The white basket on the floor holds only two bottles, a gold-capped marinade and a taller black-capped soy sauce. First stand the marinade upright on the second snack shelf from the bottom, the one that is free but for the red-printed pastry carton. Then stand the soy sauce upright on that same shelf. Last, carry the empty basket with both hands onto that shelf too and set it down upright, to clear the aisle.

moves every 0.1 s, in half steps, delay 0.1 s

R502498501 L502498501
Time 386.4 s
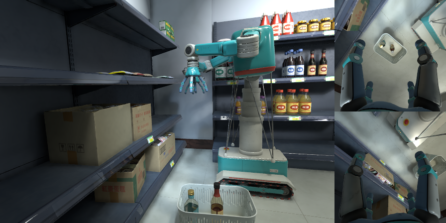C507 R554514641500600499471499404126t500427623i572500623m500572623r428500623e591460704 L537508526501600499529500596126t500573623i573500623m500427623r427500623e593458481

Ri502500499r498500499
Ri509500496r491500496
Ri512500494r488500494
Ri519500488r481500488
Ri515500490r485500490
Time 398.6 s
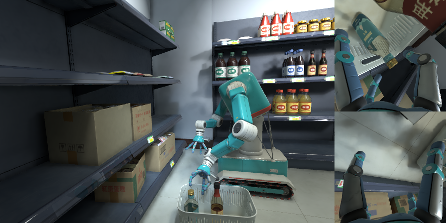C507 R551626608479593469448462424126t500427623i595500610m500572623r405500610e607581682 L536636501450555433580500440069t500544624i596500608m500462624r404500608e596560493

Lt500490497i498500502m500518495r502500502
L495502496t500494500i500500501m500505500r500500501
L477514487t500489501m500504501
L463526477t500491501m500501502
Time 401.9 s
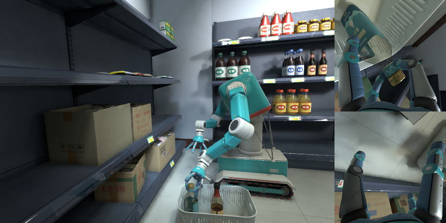C507 R551626608479593469448462424126t500427623i595500610m500572623r405500610e607581682 L527634493450555433580500440022t500518623i582500618m500483623r418500618e591555491

L495412509500504500500i496500502r504500502
L494404513500506500500e486434471
L493400519499508502500e481428474
L489398524499510502500
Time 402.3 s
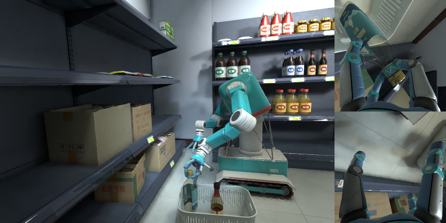C507 R551626608479593469448462424126t500427623i595500610m500572623r405500610e607581682 L526615496448555435578500437022t500518623i577500621m500483623r423500621e590543484

L483400529500512500500
L476406539500514500500
L470412547498514501500
L462418558499516502500
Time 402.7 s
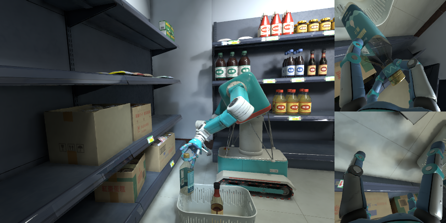C507 R551626608479593469448462424126t500427623i595500610m500572623r405500610e607581682 L522595502442555440572500431022t500518623i576500621m500483623r424500621e585528481

L458424565500518500500
L455426570500520500500
L452428572500520500500
L452430573499520502500
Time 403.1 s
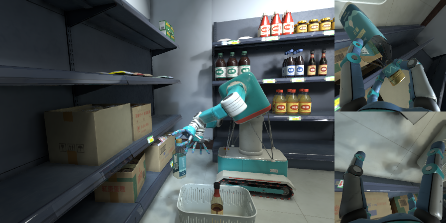C507 R551626608479593469448462424126t500427623i595500610m500572623r405500610e607581682 L513579516434555448562500422022t500518623i576500621m500483623r424500621e577524483

L454432574499520502500
L454430572500520500500
L454430572500520500500
L454430574500520500500
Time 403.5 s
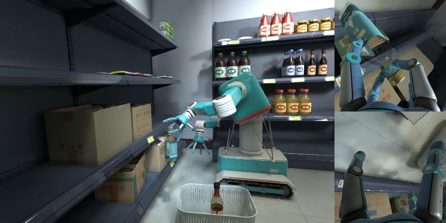C507 R551626608479593469448462424126t500427623i595500610m500572623r405500610e607581682 L502565532427555458550500413022t500518623i576500621m500483623r424500621e567526488

L457432575499522502500
L467434578501524502500
L478436583502526501500
L490438587500528500500
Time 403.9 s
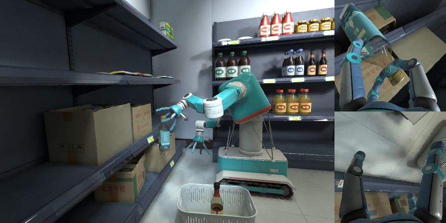C507 R551626608479593469448462424126t500427623i595500610m500572623r405500610e607581682 L492551549421554470535500406022t500518623i576500621m500483623r424500621e556529496

L499442589499530502500
L510446595499532502500
L516450596500534500500
L518450597502534501500
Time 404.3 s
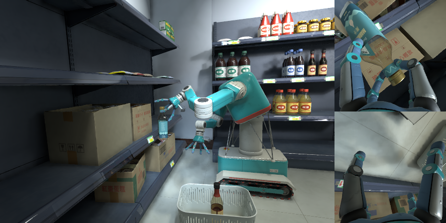C507 R551626608479593469448462424126t500427623i595500610m500572623r405500610e607581682 L491539569417554488514500401022t500518622i576500621m500483623r424500621e545530506

L516450594502534501500
L509454592500532500500
L498460587500528500500
L482470578499522502500
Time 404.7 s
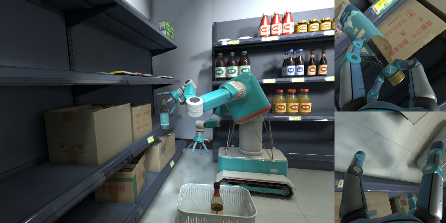C507 R551626608479593469448462424126t500427623i595500610m500572623r405500610e607581682 L494530590417555510489500401022t500518622i576500621m500483623r424500621e536529519

L467478570501516502500
L453486561502510501500
L441492554500506500500
L437496546
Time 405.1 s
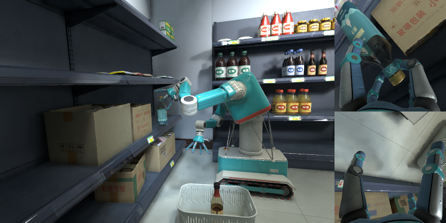C507 R551626608479593469448462424126t500427623i595500610m500572623r405500610e607581682 L487526606419554520476500403022t500518622i576500621m500483623r424500621e530528531

L438500540
L442500535502502501500
L445498532
L450498527
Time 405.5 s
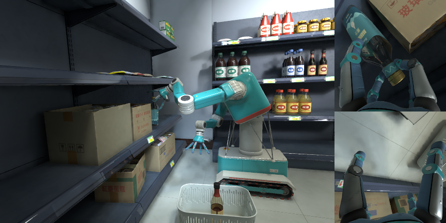C507 R551626608479593469448462424126t500427623i595500610m500572623r405500610e607581682 L473527616419555521474500403022t500518622i576500621m500483623r424500621e527528540

L455500525499502502500
L457500521
L459498519
L466498517
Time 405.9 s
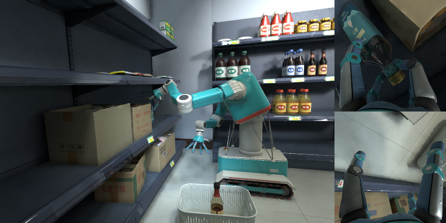C507 R551626608479593469448462424126t500427623i595500610m500572623r405500610e607581682 L462528622419554522473500404022t500518622i576500621m500483623r424500621e526527547

L475498514
L485496510
L492494506
hold
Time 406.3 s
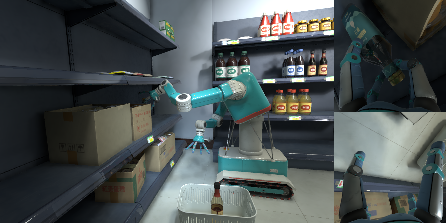C507 R551626608479593469448462424126t500427623i595500610m500572623r405500610e607581682 L456529625419554522473500404022t500518622i576500621m500483623r424500621e525526551

L500494500
hold
hold
hold
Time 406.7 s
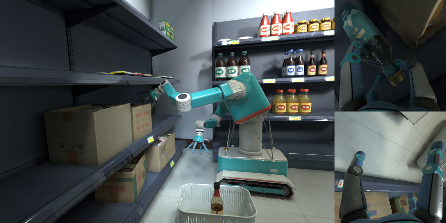C507 R551626608479593469448462424126t500427623i595500610m500572623r405500610e607581682 L455529625419554522473500404022t500518622i576500621m500483623r424500621e525526552

L502494499
hold
L502492499
hold
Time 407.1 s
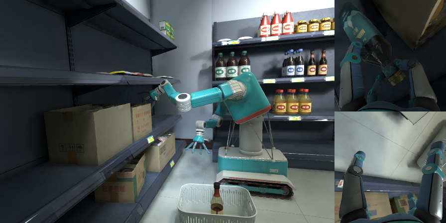C507 R551626608479593469448462424126t500427623i595500610m500572623r405500610e607581682 L455529625419554522473500404022t500518622i576500621m500483623r424500621e525526552

hold
hold
L502496499
L502500499
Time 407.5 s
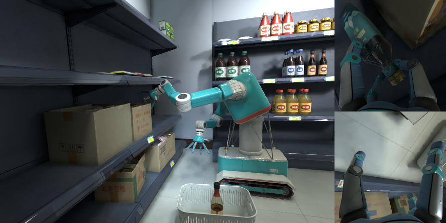C507 R551626608479593469448462424126t500427623i595500610m500572623r405500610e607581682 L455528625419554522473500404022t500518622i576500621m500483623r424500621e525526552

L502506501
L502508501
L502506499
L502504499
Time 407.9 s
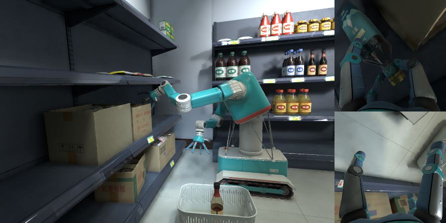C507 R551626608479593469448462424126t500427623i595500610m500572623r405500610e607581682 L455530625419554522473500404022t500518622i576500621m500483623r424500621e525527551

L502504501
L502506501
L502506501
L502506501
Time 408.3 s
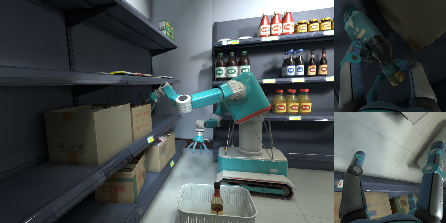C507 R551626608479593469448462424126t500427623i595500610m500572623r405500610e607581682 L455533625419554522473500404022t500518622i576500621m500483623r424500621e525528551

L502506499
L502508499
L502506499
L502494501
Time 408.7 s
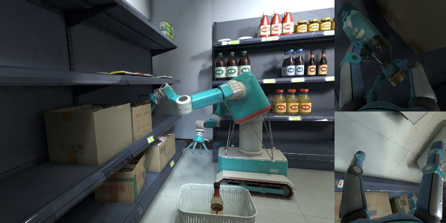C507 R551626608479593469448462424126t500427623i595500610m500572623r405500610e607581682 L455535625419554522473500404022t500518622i576500621m500483623r424500621e526529551

hold
hold
hold
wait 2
L501496498t500486493i499500501m500519490r501500501
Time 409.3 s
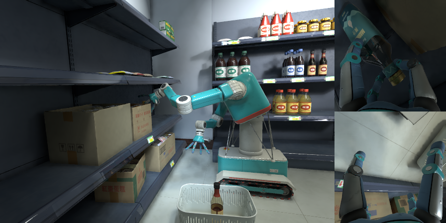C507 R551626608479593469448462424126t500427623i595500610m500572623r405500610e607581682 L455535625419554522473500404022t500518622i576500622m500483623r424500622e526529551

Lt500493497m500509496
L502496499t500501500i500500499m500499500r500500499
Lt500502500i500500499m500499500r500500499
Lt500503500m500498500
Lt500504500i501500500m500497500r499500500
Lt500507500i506500497m500492499r494500497
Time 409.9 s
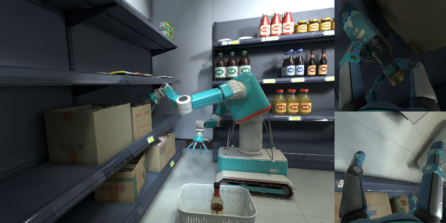C507 R551626608479593469448462424126t500427623i595500610m500572623r405500610e607581682 L455535625419554522473500404028t500521623i576500621m500480623r424500621e526529551

Li513500493m500491499r487500493
Li513500493r487500493
Lt500502500i513500491m500497500r487500491
Lt500503501i509500493m500498501r491500493
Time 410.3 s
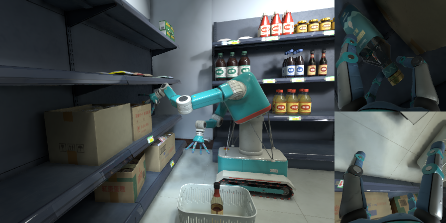C507 R551626608479593469448462424126t500427623i595500610m500572623r405500610e607581682 L455535625419554522473500404042t500527623i588500615m500471622r412500615e526529551

L523494494500498500500t500508501i506500495m500493501r494500495
L554492486500496500500t500508500
L576490480500492500500m500495500
L585492479500486500500i501500499r499500499
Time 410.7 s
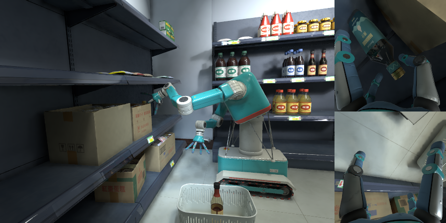C507 R551626608479593469448462424126t500427623i595500610m500572623r405500610e607581682 L463534623418554520475500403055t500534623i595500609m500466623r405500609e526530549

L592496479500480500500i501500499r499500499
L596498478500474500500
L589506472500470500500
L575518463500468500500e502510509
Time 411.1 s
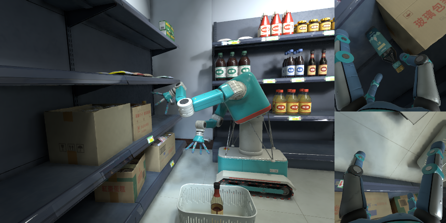C507 R551626608479593469448462424126t500427623i595500610m500572623r405500610e607581682 L483534618416554507491500400058t500536623i596500608m500465623r404500608e527533547

L555532453501468498500e491460481
L535544445501468498500e483410460
L514554431500466500500e490416455
L499566423501464498500e501460461
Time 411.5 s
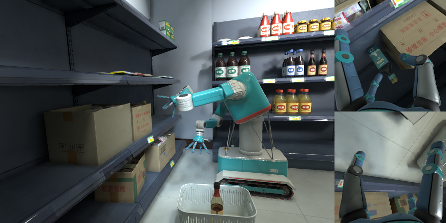C507 R551626608479593469448462424126t500427623i595500610m500572623r405500610e607581682 L493542606417554487515500401058t500536623i596500608m500465623r404500608e526525544

L494570421501464498500e506490466
L492572421501464498500e509504469
L490572420501466498500e511512468
L491570422500466500500e513524470
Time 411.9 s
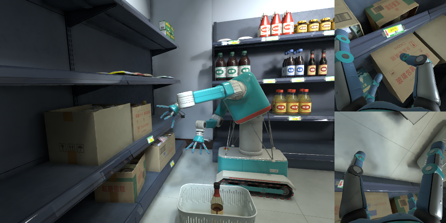C507 R551626608479593469448462424126t500427623i595500610m500572623r405500610e607581682 L491558589423554466541500409058t500536623i596500608m500465623r404500608e527520536

L491570422500466500500
L491570422500466500500
L491568422500466500500
L491570422500466500500
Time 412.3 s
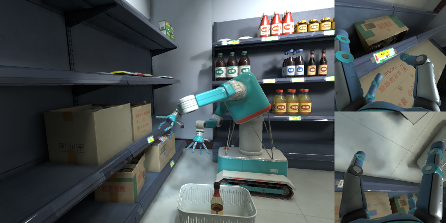C507 R551626608479593469448462424126t500427623i595500610m500572623r405500610e607581682 L490574571435554447563500422058t500536623i596500608m500465623r404500608e530527530

L490570420500466500500
L489570422500466500500
L495566424500466500500e514524487
L501562425502466499500
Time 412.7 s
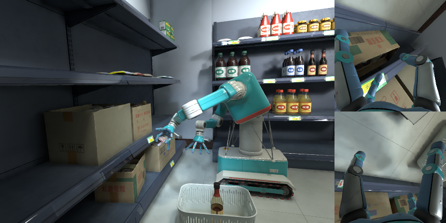C507 R551626608479593469448462424126t500427623i595500610m500572623r405500610e607581682 L488590554450554432581500441058t500536623i596500608m500465623r404500608e534534525

L514552429502466501500
L531542436500466500500
L549528446500464500500
L566516451500464500500
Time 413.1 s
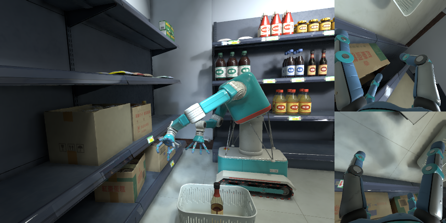C507 R551626608479593469448462424126t500427623i595500610m500572623r405500610e607581682 L493601539470554422593500464058t500536623i596500608m500465623r404500608e537539522

L578508454500464500500e517496471
L582504455500464500500e506476473
L584502456500462500500e503470474
L586504456501462498500e511476470
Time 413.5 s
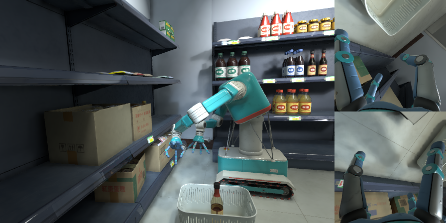C507 R551626608479593469448462424126t500427623i595500610m500572623r405500610e607581682 L510603528492554416600500490058t500536623i596500608m500465623r404500608e541539517

L586502456501464498500e511472470
L586504456500462500500e508468471
L583502457500462500500e508462473
L584502456502462501500e515468469
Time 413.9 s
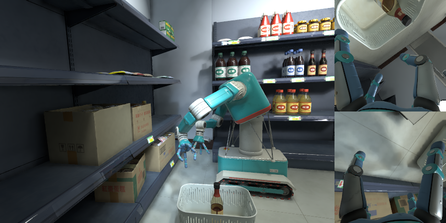C507 R551626608479593469448462424126t500427623i595500610m500572623r405500610e607581682 L529605519515554417598500518058t500536623i596500608m500464623r404500608e543532510

L581506457502464501500e525480465
L576516460500468500500e528494469
L564530465500472500500
L552546471500478500500
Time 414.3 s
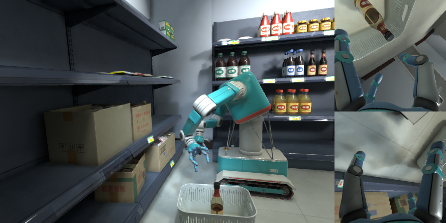C507 R551626608479593469448462424126t500427623i595500610m500572623r405500610e607580682 L547608510535555424591500542058t500536623i596500608m500464623r404500608e547527503

L535562479500486500500
L523574486
L513572491500498500500
L507562496
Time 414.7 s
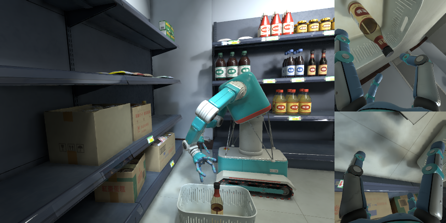C507 R551626608479593469448462424126t500427623i595500610m500572623r405500610e607580682 L554622506542554427586500550058t500536623i596500608m500464623r404500608e550535503

L505546497
L503530497
L501514498
hold
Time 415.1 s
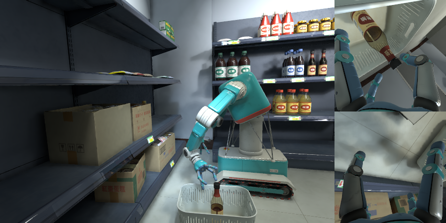C507 R551626608479593469448462424126t500427623i595500610m500572623r405500610e607580682 L555632505543554428586500551058t500536623i596500608m500464623r404500608e551543506

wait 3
L500498500
hold
hold
L510512480t500499500m500502500
L519528462t500491500m500505500
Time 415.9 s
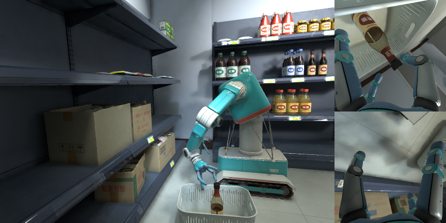C507 R551626608479593469448462424126t500427623i595500610m500572623r405500610e607580682 L555632505542554428586500551058t500536623i596500608m500464623r404500608e551543506

L522530459t500490500e510510495
L518524466t500495500m500505500
L511514476t500496500m500505500
L508508486t500498500m500505500
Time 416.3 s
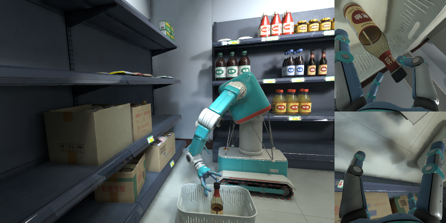C507 R551626608479593469448462424126t500427623i595500610m500572623r405500610e607581682 L559638497543554428586500551045t500527623i596500608m500469623r404500608e554545505

Lt500497499i500500501m500504499r500500501
Lt500491497i498500502m500511496r502500502
Lt500500501i500500501m500501500r500500501
Lt500502501
